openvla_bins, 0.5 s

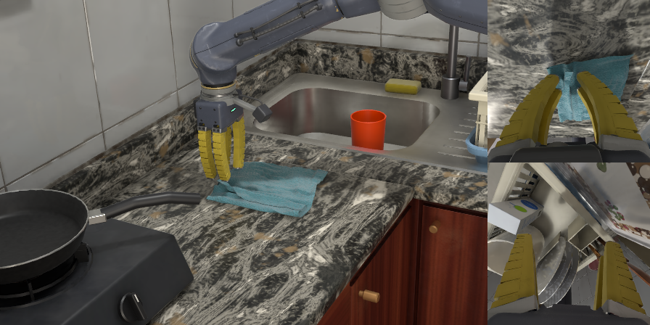R 708 -274 1524, 6 90 43, 99 -10 8, 110. L -36 16 1413, 6 91 42, 44 -40 80, 29. Camera 1575, -6 -90 -43

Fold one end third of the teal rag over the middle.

128 128 128 128 128 128 255 119 149 143 128 128 126 66
